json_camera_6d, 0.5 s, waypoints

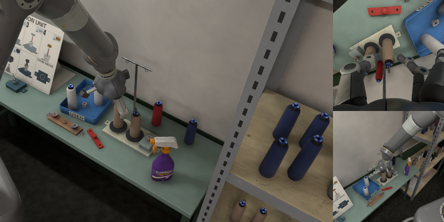R -170 -15 1172, 7 58 81, -48 -70 53, 48, tips 0 -37 175, 30 124 158, 0 34 178, -30 125 157. Camera 1642, 10 -70 -70
{"arm": {"position": [-0.170, -0.015, 1.172], "rotation": [-0.874, 0.427, -0.232, -0.481, -0.696, 0.533], "gripper": 0.048, "thumb": [0.000, -0.037, 0.175], "index": [0.030, 0.124, 0.158], "middle": [0.000, 0.034, 0.178], "ring": [-0.030, 0.125, 0.157]}}

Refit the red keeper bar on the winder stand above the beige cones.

{"arm": {"position": [-0.220, 0.007, 1.131], "rotation": [-0.945, 0.304, -0.122, -0.313, -0.725, 0.614], "gripper": 0.048, "thumb": [0.000, -0.037, 0.175], "index": [0.030, 0.124, 0.157], "middle": [0.000, 0.034, 0.178], "ring": [-0.030, 0.125, 0.157]}}
